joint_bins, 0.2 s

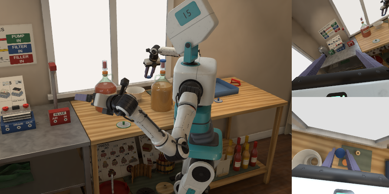R joints 94 87 -96 71 -104 67 38, 440 -735 163, 27 -32 -91, -78 -63 -1, 41. L joints 5 65 52 91 116 -90 118, 426 482 452, 73 -63 -27, -67 -61 -41, 128. Torso joints 386. Base. Camera -25 1582 950, 19 -91 -38, -98 -21 1

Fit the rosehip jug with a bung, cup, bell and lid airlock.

138 126 140 142 122 150 124 58 128 128 128 128 128 128 128 255 128 128 128 128
